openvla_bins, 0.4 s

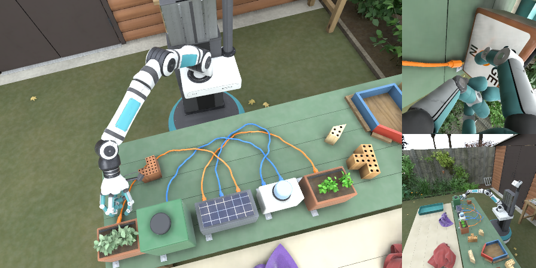R -312 298 980, 12 96 23, -60 26 -76, 41, tips 0 30 96, 27 -9 147, 16 22 108, -16 23 146, 16 4 113. Base. Camera 1028, -10 -47 -88

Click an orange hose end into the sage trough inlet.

115 130 131 125 147 162 64 128 128 128 128 128 128 128 128 128 128 128 128 128 128 128 128 128 128
